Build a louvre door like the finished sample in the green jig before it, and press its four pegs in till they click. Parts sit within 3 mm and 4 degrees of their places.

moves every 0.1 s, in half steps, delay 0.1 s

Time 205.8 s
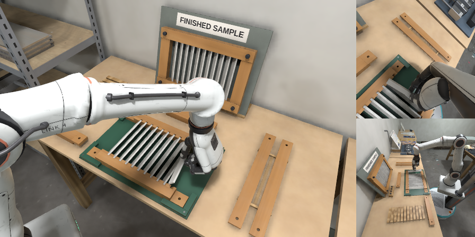C545 R510664364447581525571559463000t521555676i535575679m509577678r486561580l469560573e437558302

R512510492
R504504498
hold
hold
hold
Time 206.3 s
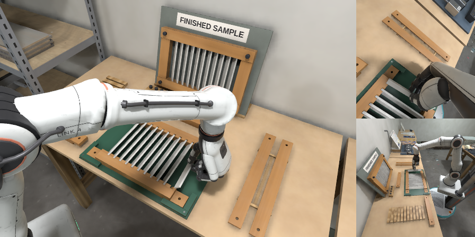C545 R514666363447580527570559460000t521555676i535575679m509577678r486561580l469560573e439559302

hold
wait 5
Ri495484493
R496498497
hold
R497498499
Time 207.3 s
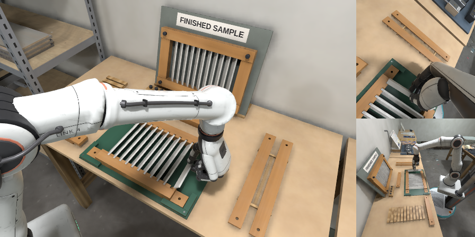C545 R513666363447581527570559460000t521555676i533575678m509576678r486561580l469560573e439559302

hold
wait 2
R496500497500502500500
R496502497499504498500
R495502498496504497500
R495504498
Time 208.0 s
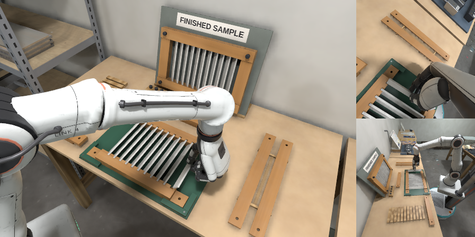C545 R513667363448581527569558457000t521555676i533575678m509576678r486561580l469560573e438558302

R496504500497502499500
R496504502
R497504504
R497504504
R497504504
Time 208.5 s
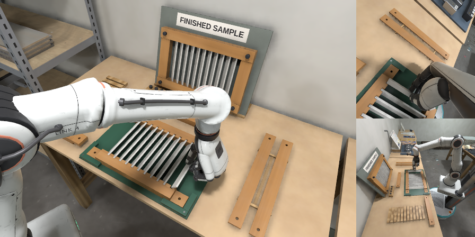C545 R512668364449582526569557456000t521555676i533575678m509576678r486561580l469560573e438559303

R496504502
R496506500502500499500
R493506499504500498500
R491506500504502498500
R491508500504504498500
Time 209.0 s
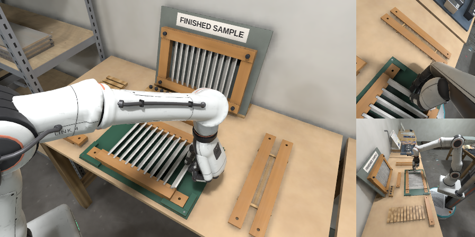C545 R511670364450582528569557457000t521555676i533575678m509576678r486561580l469560573e437558303

R489510501
R487510502501502497500
R486512503
R488510504
R492508502
